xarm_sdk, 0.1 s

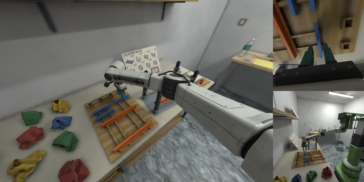R 979 -68 87, 0 0 -100, 100 3 0, 32. Base. Head -37 43. Camera 509 145 595, 58 -44 -68, -60 -80 0
arm.set_servo_cartesian([978.9, -68.0, 87.4, -180.0, 0.0, 92.0])
arm.set_gripper_position(290)
base.move(0.0, 0.0, 0.0)
head.move(-37.2, 43.0)

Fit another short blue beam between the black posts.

arm.set_servo_cartesian([982.5, -66.1, 81.5, -180.2, 0.0, 90.9])
base.move(-0.1, 0.0, 0.0)
head.move(-37.3, 42.8)
